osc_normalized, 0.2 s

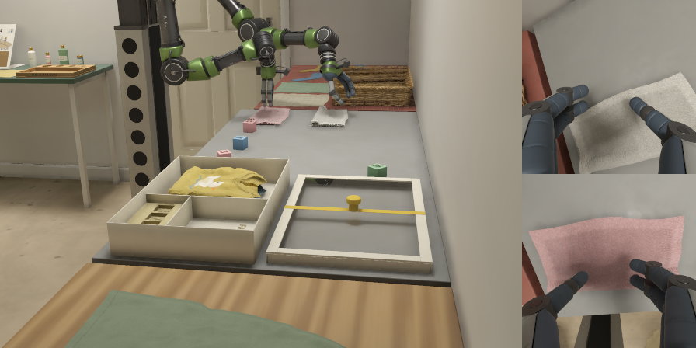R 429 -87 71, 0 0 -100, 2 -100 0, 53, tips 0 -36 146, 12 35 146, -12 35 147. L 723 -75 86, 48 2 -88, -41 -88 -24, 53, tips 0 36 145, 12 -35 147, -12 -35 147. Base. Camera 901 -2370 560, -21 92 -32, 98 21 -3

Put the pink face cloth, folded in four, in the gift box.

[0.000, 0.000, 0.000, 0.000, 0.000, 0.000, 0.14, 0.000, 0.000, 0.000, 0.000, 0.000, 0.000, 0.000, 0.000, 0.000, -0.071, 0.001, -0.030, -0.053, 0.150, 0.163, 0.14, 0.000, 0.000, 0.000, 0.000, 0.000, 0.000, 0.000, 0.000, 0.000, 0.000, 0.000, 0.000]
